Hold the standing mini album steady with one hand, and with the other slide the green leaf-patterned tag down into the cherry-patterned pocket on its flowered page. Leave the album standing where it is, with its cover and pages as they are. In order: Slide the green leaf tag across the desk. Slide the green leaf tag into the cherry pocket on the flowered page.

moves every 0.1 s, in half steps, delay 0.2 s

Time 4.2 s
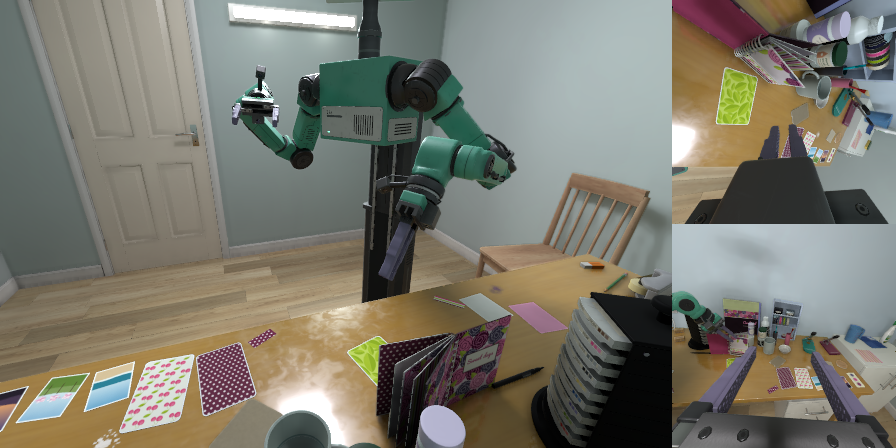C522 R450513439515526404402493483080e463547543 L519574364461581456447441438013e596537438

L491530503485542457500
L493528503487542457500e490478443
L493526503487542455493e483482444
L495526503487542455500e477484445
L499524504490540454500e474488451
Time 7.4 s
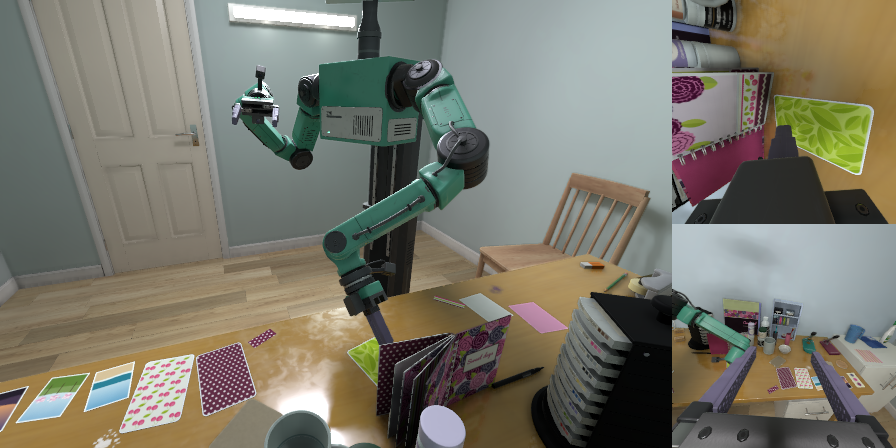C522 R450513439515526404402493483080e463548543 L527615358541572444457569558000e559526397

hold
hold
L502502502
L502506502
L500508502e488500500
L500510502e486498498
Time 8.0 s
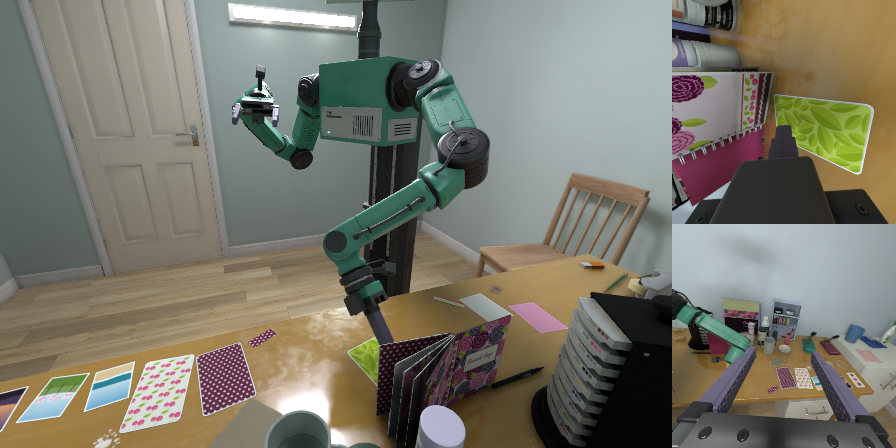C522 R450513439515526404402493483080e463548543 L527615359541572444457569558000e559526397

L500510502e486500498
L502510502e488498498
L502508502
L502510502
L502510502
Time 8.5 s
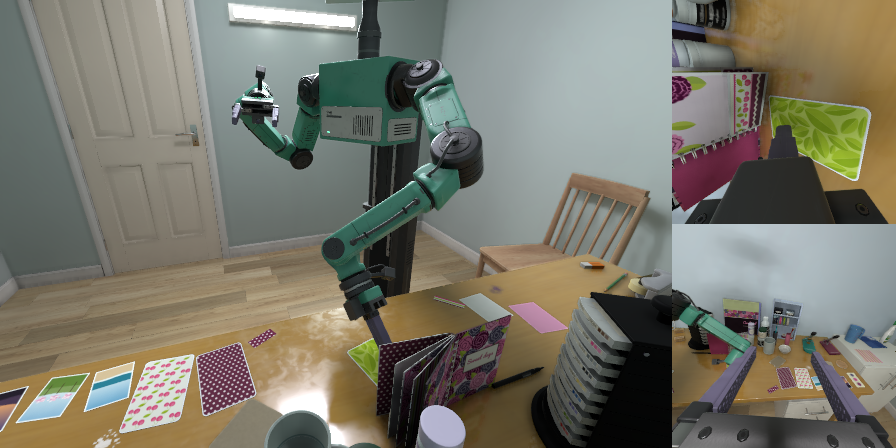C522 R450513439515526404402493483080e463547543 L527618359541572444457569558000e556526397

L500510502e486500500
L500510502e482498497
L500498502e500502500
hold
L502500500
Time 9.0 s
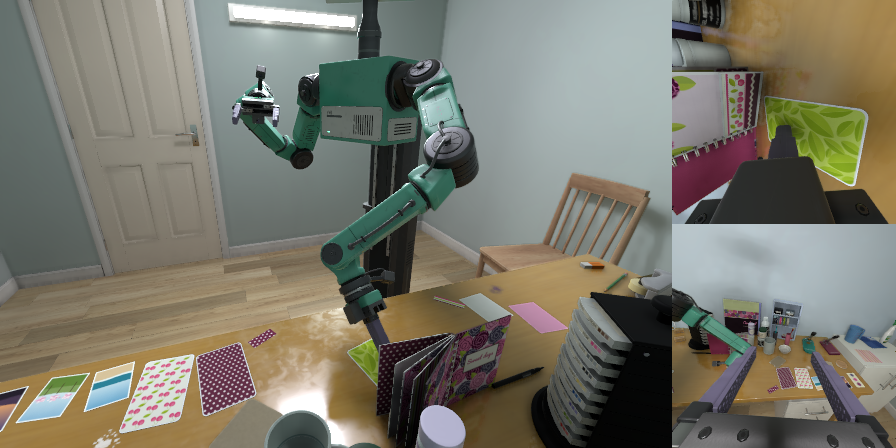C522 R450513439515525404402493483080e463548543 L527620359542572444457570558000e554526397

hold
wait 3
L502502500
L502504502
L499506516
L498506532
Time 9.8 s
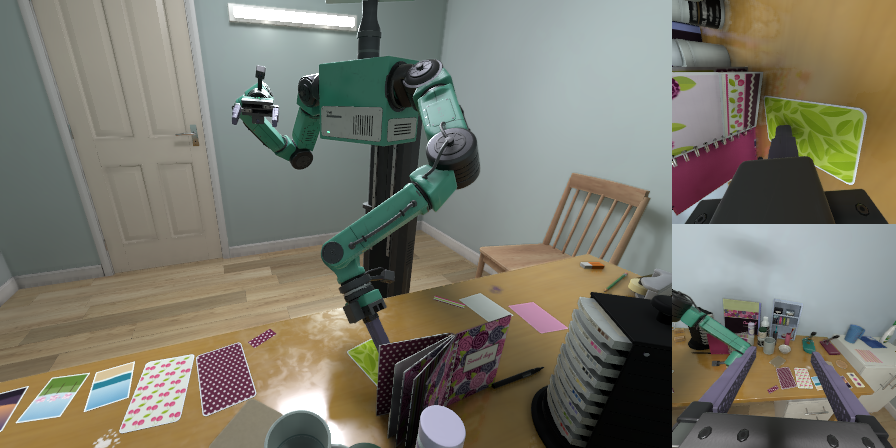C522 R450513439515525404402493483080e463547543 L527620359541572444457569558000e554527397

L494508556
L493508578
L490508592
L491508598
L489508598
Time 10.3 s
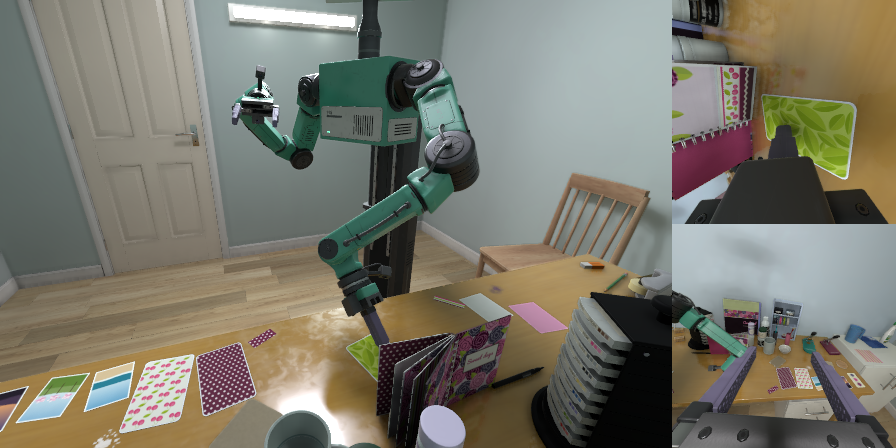C522 R451513438515526404402493483080e463547543 L526620368542571443457571556000e554528398

L490508596506498501500
L491508596
L491508596504500501500
L492508592
L492508582
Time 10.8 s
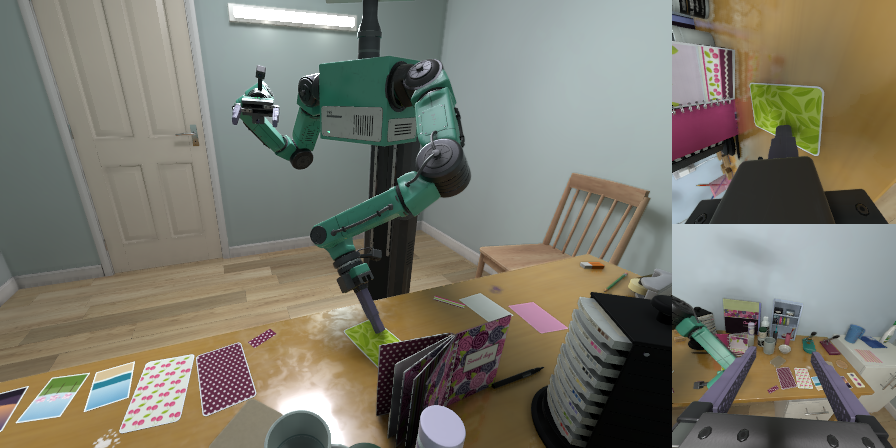C522 R451513439515526404402493483080e463548543 L523620389542570442457571556000e550533402

L495506566
L497506550
L499506530
hold
hold
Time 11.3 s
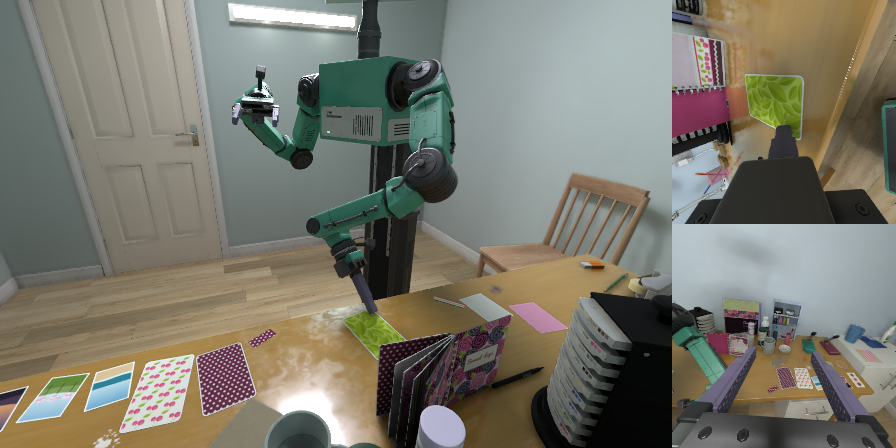C522 R450513439515525404402493483080e463548543 L522620403542570442458571556000e547537405

hold
L501494506502500500500
L501486508504500501500e498490489
L502478498e498478479
L505476483e499470473
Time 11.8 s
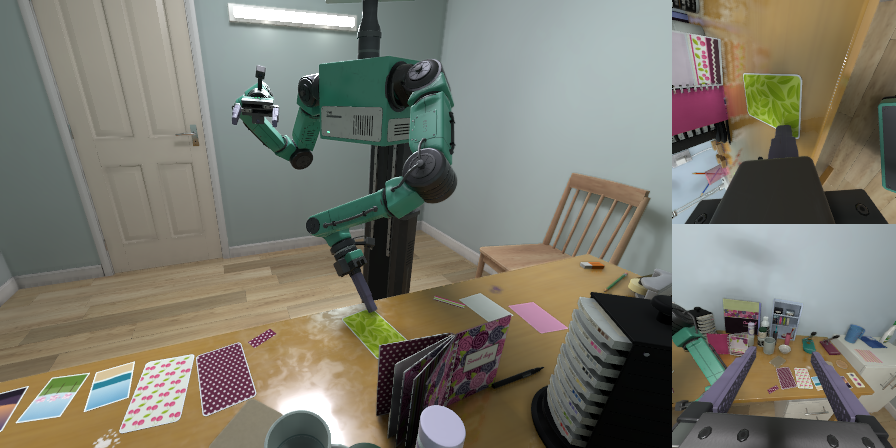C522 R450513439515525404402493483080e463548543 L522619404542571443458571556000e547536404

L509484461504500501500e499464471
L509496447e499460471
L513502437502498500500e498462475
L513504435e504466478
L511504437502500500500
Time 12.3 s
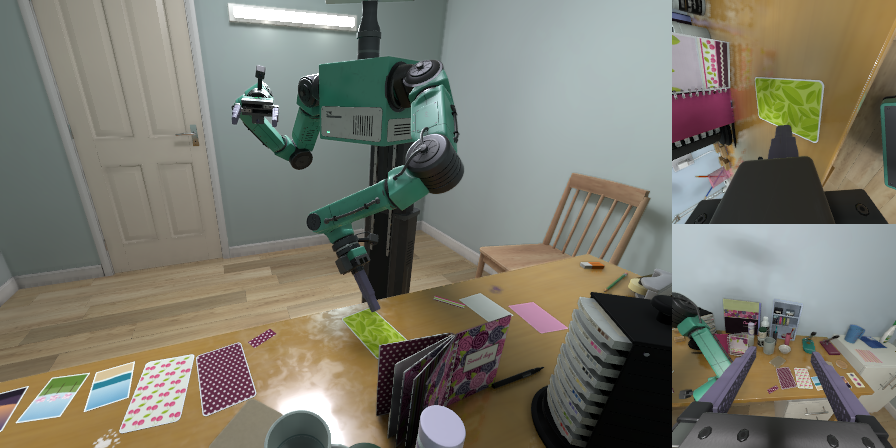C522 R450513439515525404402493483080e463547543 L523616395541573445457569558000e547526397

L510504443
L509502457
L507500473
L502500488
hold
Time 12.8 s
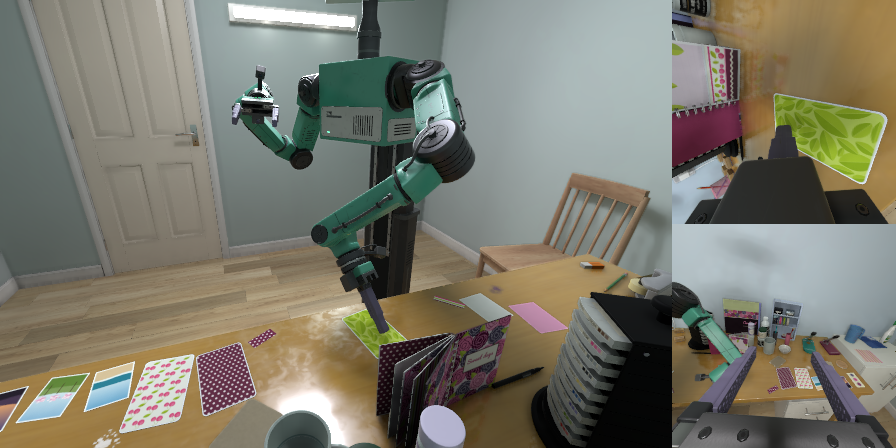C522 R450513439515526404402493483080e463548543 L526617380542573446457568559000e549522394

hold
L502498502
hold
L502502502
L502508502498500500500
L502510502
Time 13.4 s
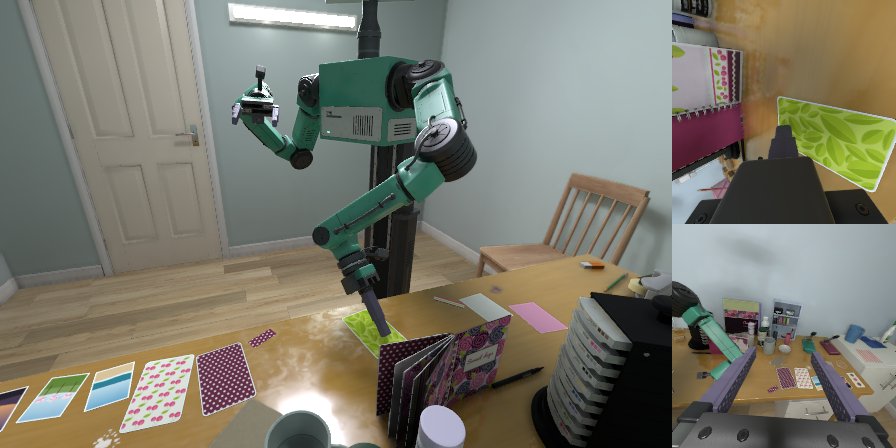C522 R450513439515526404402493483080e463548543 L526617379541573446457568559000e549522394

L500508502498500502500
L500508502
L502510502
L502510502
L502498500
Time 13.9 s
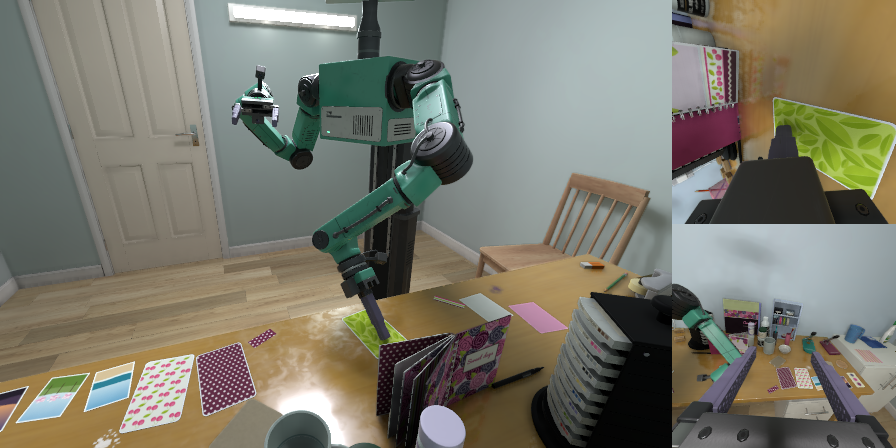C522 R450513439515525404402493483080e463548543 L526620380541572445456569558000e548524395

hold
L502500500
hold
hold
hold
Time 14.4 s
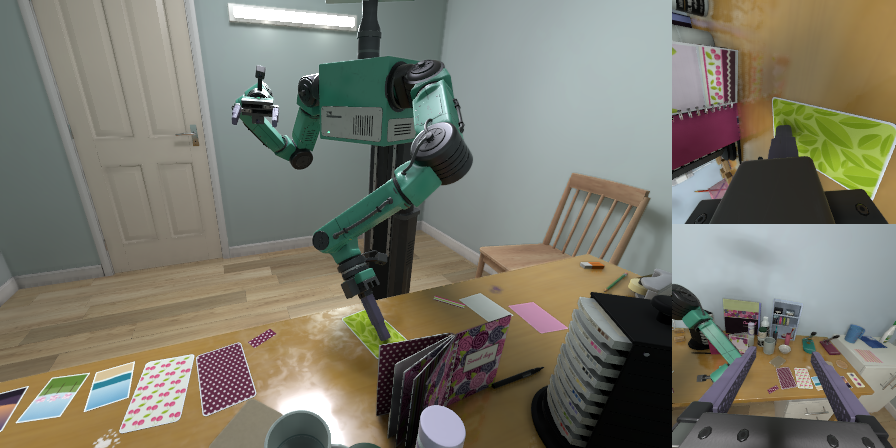C522 R450513439515525404402493483080e463548543 L526620380541572445456569558000e548524395

hold
L502502502
L501504504
L502504513
L502506525
L503506541
L503506563
L505508578
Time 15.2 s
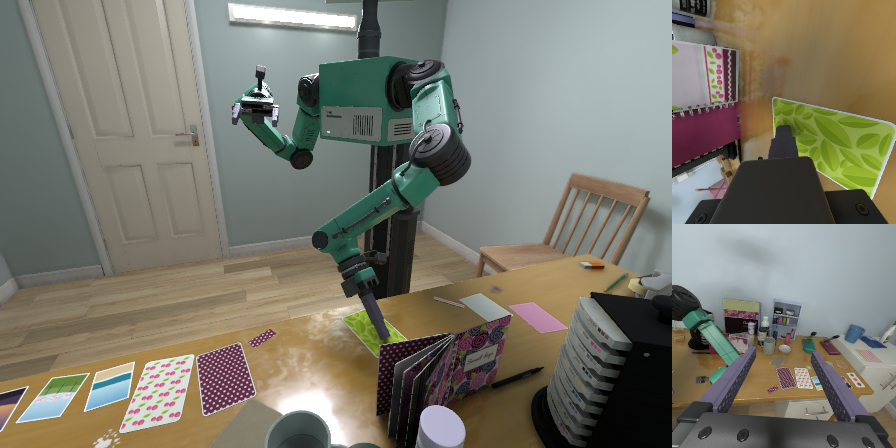C522 R450513439515526404402493483080e463547543 L526620382541571443457570557000e547525396

L506506584
L506506582
L506506572
L505506556
L503506541
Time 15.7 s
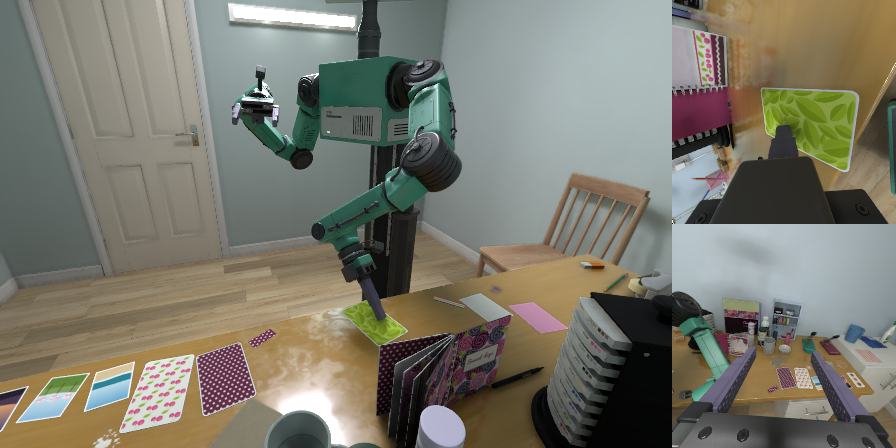C522 R450513439515525404402493483080e463548543 L526620399541571443457570556000e544529399

L503506529
hold
L503506517
hold
hold
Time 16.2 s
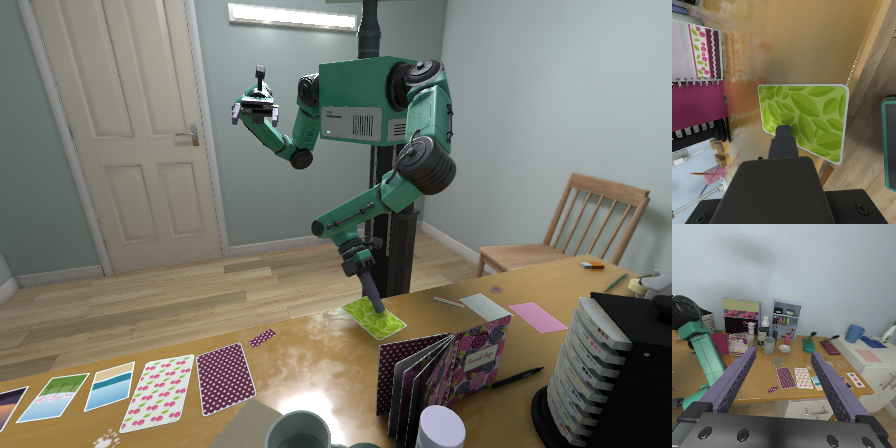C522 R450513439515526404402493483080e463548543 L526620403541571443457570556000e543530400

hold
hold
L506506513504500499500
L509506520
L516504535
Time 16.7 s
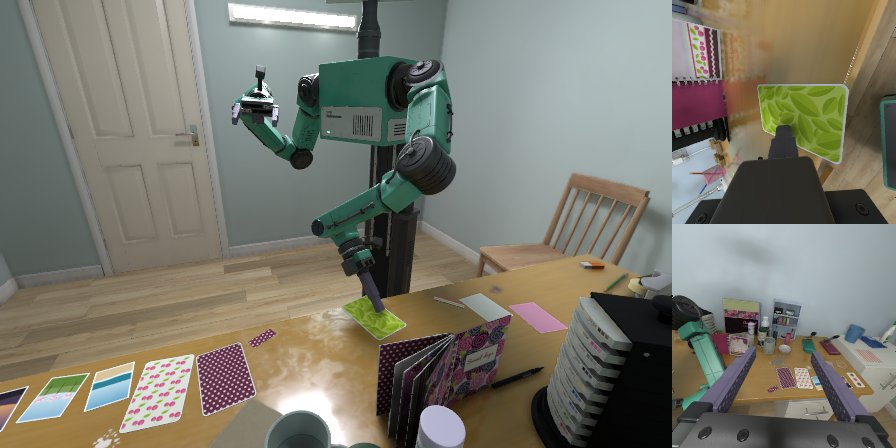C522 R450513439515526404402493483080e463548543 L526620403541571443457570557000e543531400

L524506551
L529504558
L531504558
L525504545
L517504531
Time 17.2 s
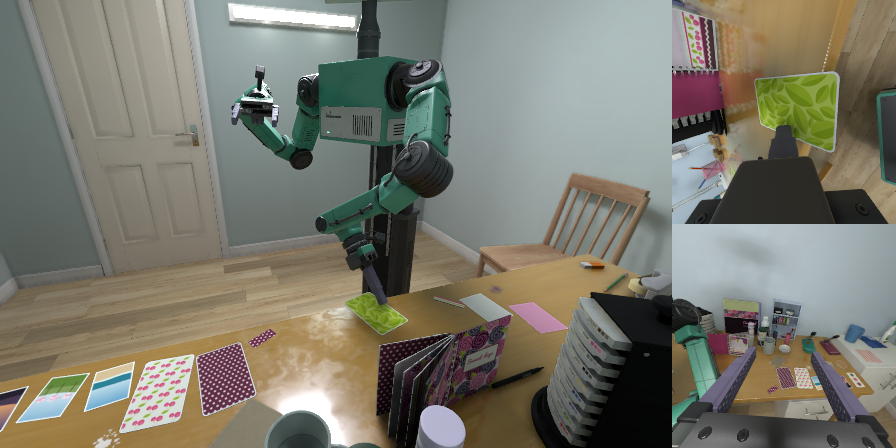C522 R450513439515525404402493483080e463548543 L530620413541571443457570557000e543533403

L511504520
L508504512
hold
hold
hold
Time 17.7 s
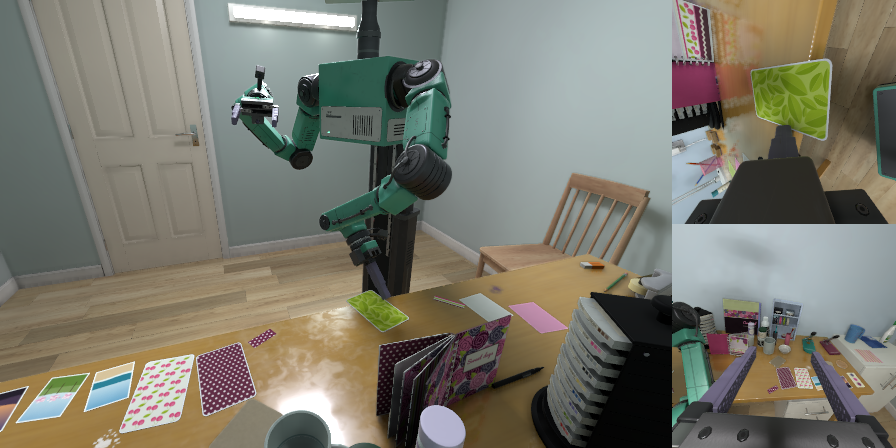C522 R450513439515525404402493483080e463548543 L532620417541572444457570557000e543534404

hold
L502494502
L501488506502498498510e489492496
L493476507501494494506e472488495
L481468507500492490510e460486499
L460468507499488484500e439488512
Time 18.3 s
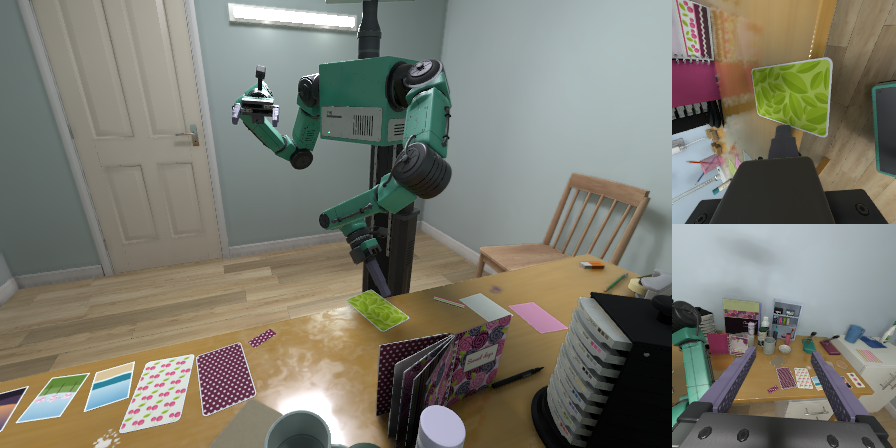C522 R451513439515525404402493483080e463548543 L532617418543571445457570557010e540533403

L447470511498484477522e422490527
L440474516496482475500e416492540
L442482518496482477536e420496549
L454500518498486479500e440506555
L469516517499488484526
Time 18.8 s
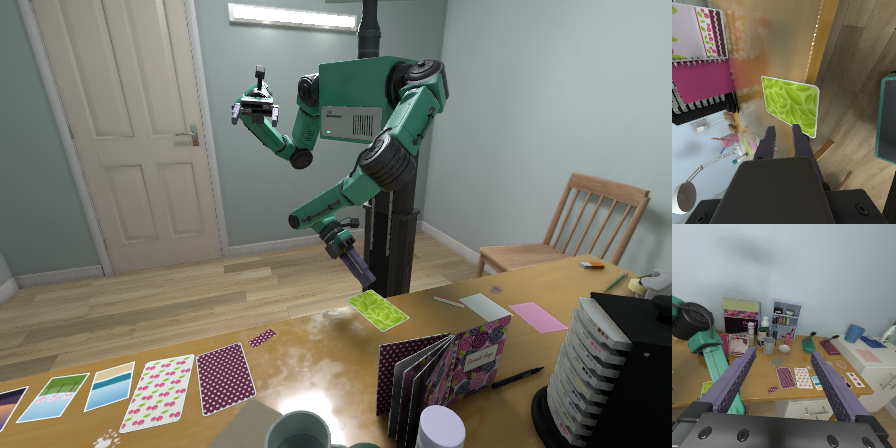C522 R450513439515526404402493483080e463548543 L518611421564560451464579550054e521531411

L486526512500492490500
L497528506501494496500
L502524498500498498500
L503514496
L502506498
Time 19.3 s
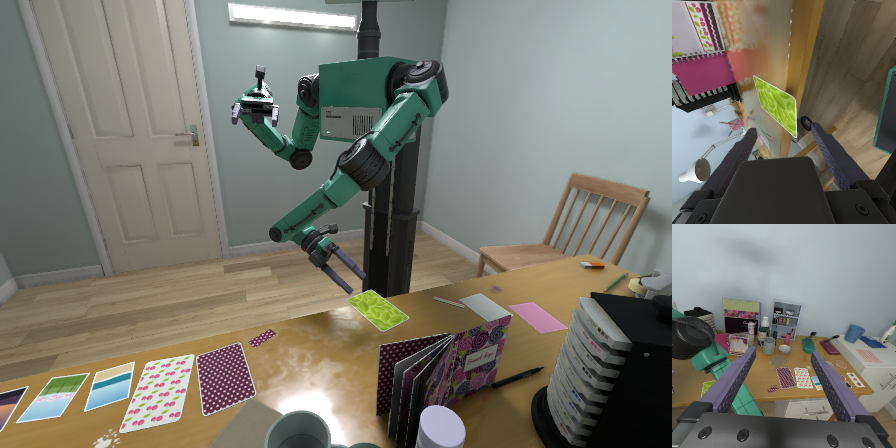C522 R450513439515525404402493483080e463548543 L513616424573553456469582547080e514535423

hold
hold
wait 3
L504500499
hold
hold
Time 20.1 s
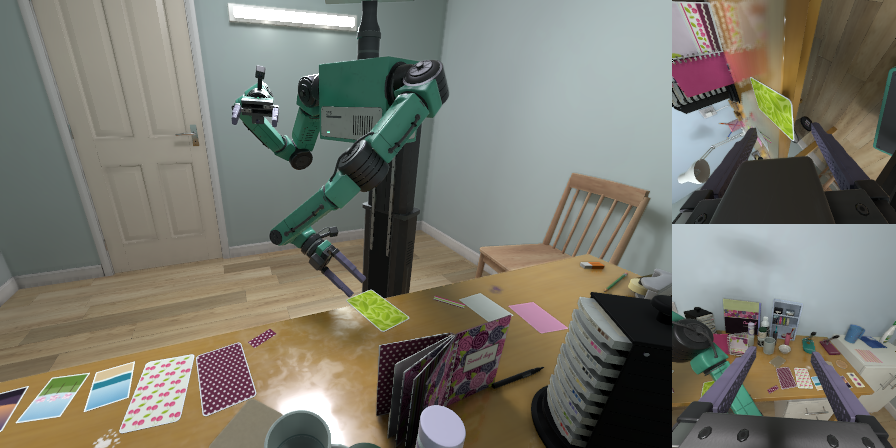C522 R450513439515525404402493483080e463548543 L514617423573553456469582547080e515535423

L502500500
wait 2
L507498493
L513498486
L518496477498500502500
L523496472
L523496474
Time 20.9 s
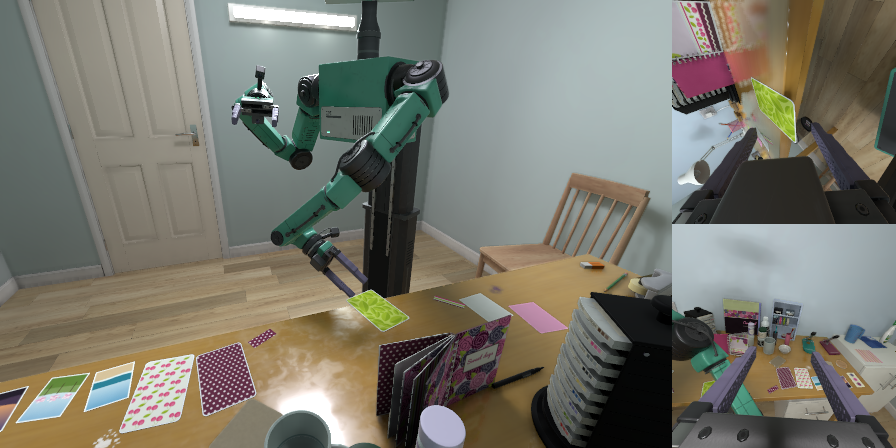C522 R450513439515525404402493483080e463548543 L515617421572553456469582547080e516535420

L516496480498500500500
L508498489
hold
hold
L502498502500500500460
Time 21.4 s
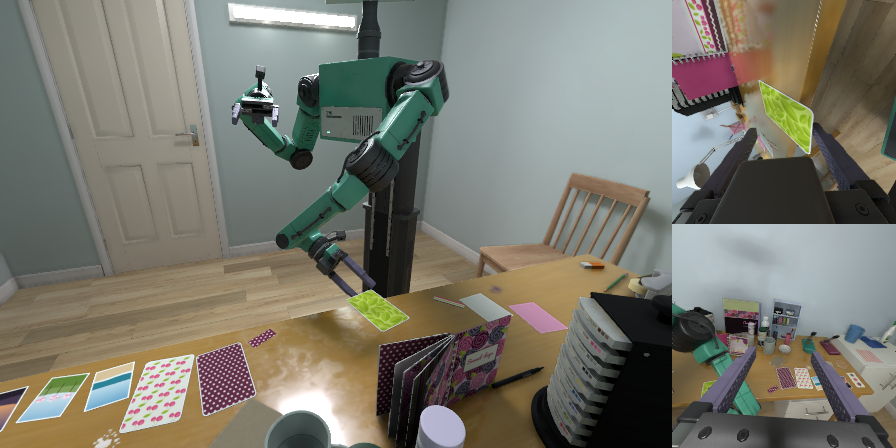C522 R450513439515525404402493483080e463548543 L519617416572552455469583546080e518534416

L502498502500500500460
L502498500500500500460
L502500500500500500460
L502500500500500502460
hold
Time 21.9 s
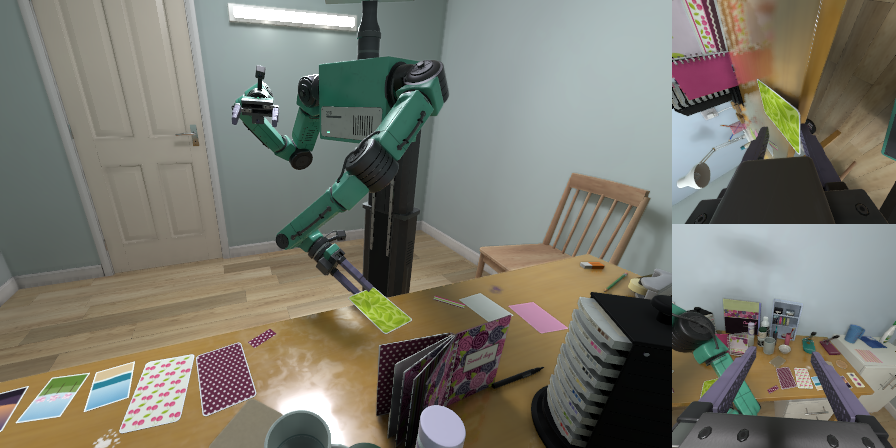C522 R450513439515525404402493483080e463548543 L519616416572552455469583546040e518534416

L502498500500500500500
hold
hold
hold
hold
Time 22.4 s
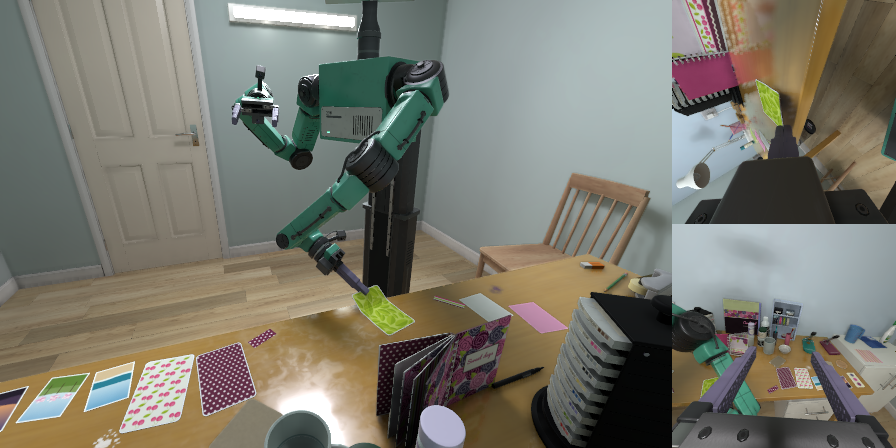C522 R450513439515525404402493483080e463548543 L519616416572552455469583546000e518534416

R506498503499496496500 L502490500
R511496506496490489500 L502476500
R517494509494484479500 L502456500502500502500
R522492512491476470500 L500440498501500504500e501456458
R526488517488470461500 L503426494501498508500e497436449
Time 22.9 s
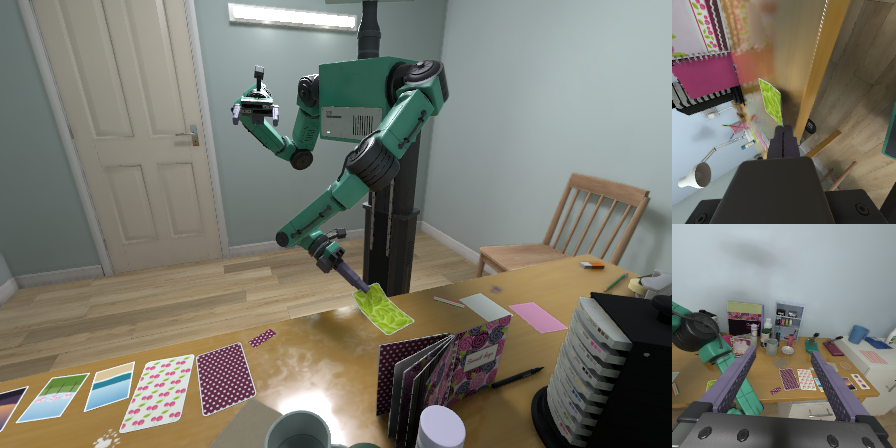C522 R451513440521523405402498478080e464548543 L519613416572553455468583546000e519531412

R525482519483468456500 L508420489499492516500
R520476516480468454500 L514422478495484530500
R516470511478470453500 L516428466491478543500
R508468503478474452500 L518436454488468555500e609430432
R499468494478478450500 L519442449489462563500
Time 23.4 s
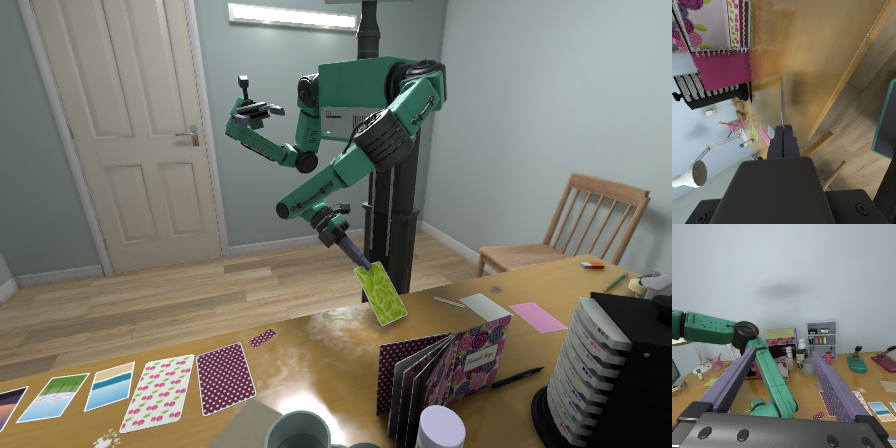C522 R456508444550495414418528451080e469552537 L520594413564565458450576542000e528513395

R492470478483482448500 L518446444491456565500
R486474463489486445500 L514450444493452564500
R481480444498490443500 L512454443496448560500
R478484429506492442500e518506440 L510458441498446557500
R481488413512494443500 L508464441501442553500
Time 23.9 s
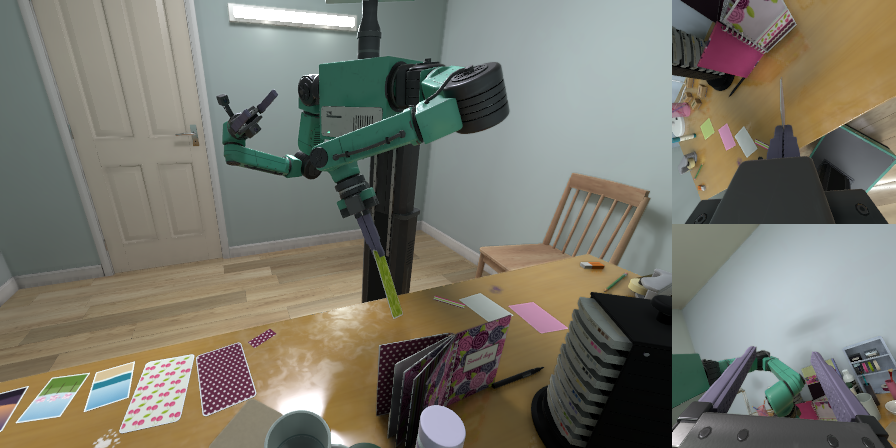C522 R454501438552457426449553432080e474555524 L524579398531590471407535509000e570497389

R487494400518496444500 L506468442501440551500
R493500391525498448500 L504472442502436547500
R497504386529500450500 L502476441504434545500
R504506385531502451500 L502480443505434543500
R512508384531504453500 L501482445505432541500
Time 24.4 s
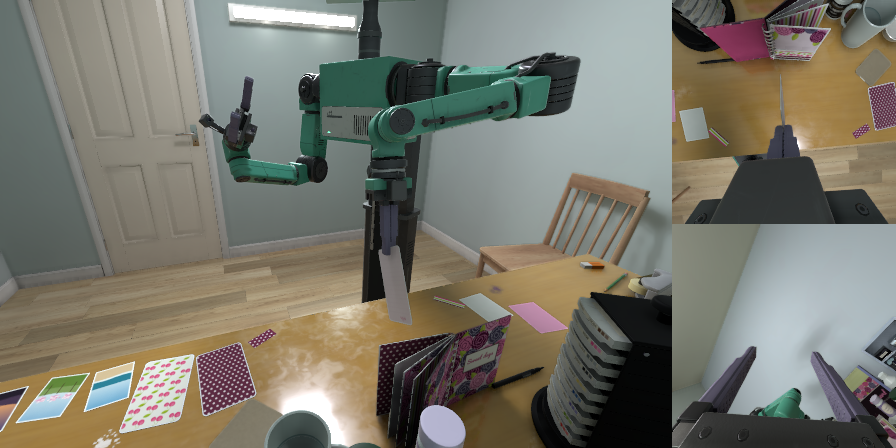C522 R451499412531447421487579441080e477555509 L525571382499598480411490455000e597494405

R524506386530508456500 L501484449508430538500
R533502392530512458500e493486458 L501488449508430536500e517508521
R544496400527516462500e474484461 L501490449506430534500
R557490408522516465500e436474458 L498490451507430532500
R566488422519516475500e405458451 L499492457507436528500
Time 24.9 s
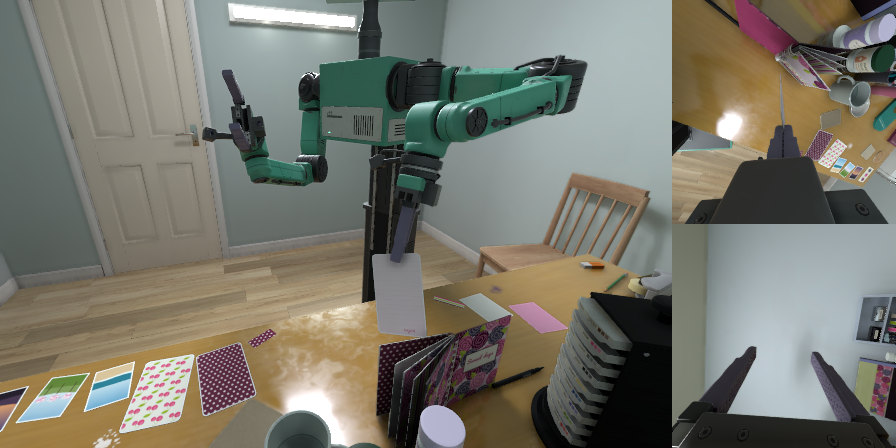C522 R457500381507461408521591463080e476551497 L526567367476595478464470411000e603495412

R571498429522512488500e419446439 L500494464506444523500
R574514436528502501500e440438435 L501496474505460517500
R577524440534492512500 L500496486502476511500
R572532448537482523500 L501496496499488504500
R562538456540472529500
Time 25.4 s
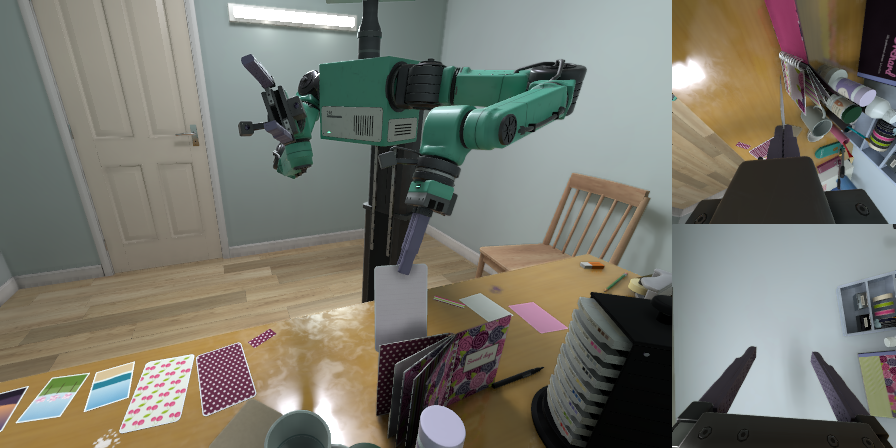C522 R477500359496481402530593480080e460537481 L526566357470590470517474405000e603496413

R548534468540464529500 L499498504500500500500
R540526479538460529500
R533514487530460524500
R523502494523464518500
R516494501516472513500
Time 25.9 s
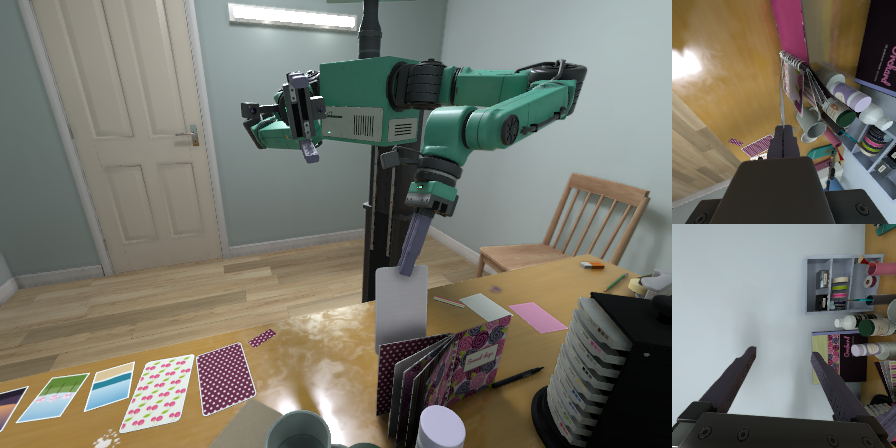C522 R492509349525516404506598518080e445508471 L526566356470590469521475406000e603496413

R508490503509482508500
hold
hold
R499498506502500500500
hold
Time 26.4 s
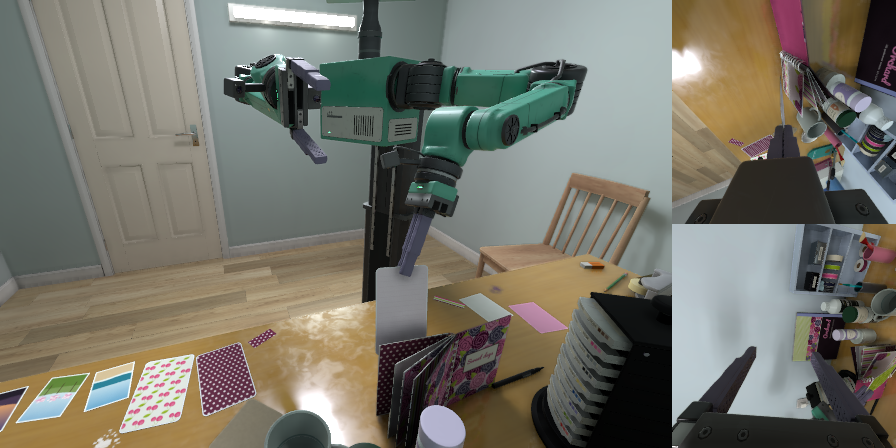C522 R495508348540527412494596527080e443491470 L526566356469590469520475405000e603496413

hold
hold
hold
R501498506
R503496507 L499496506
R501496506
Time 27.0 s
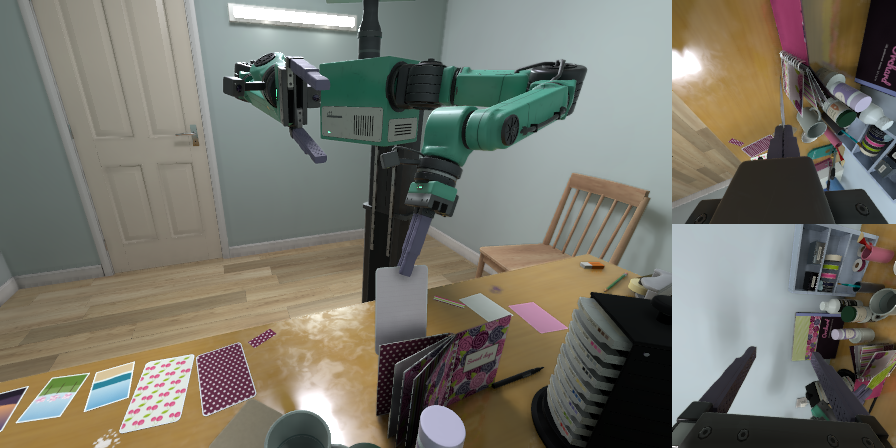C522 R495508348540528412494596528080e443490470 L526566356470590469520475405000e603496413

hold
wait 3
R501500504
R501502504
R499506504e502506498 Le498508498
R499510504
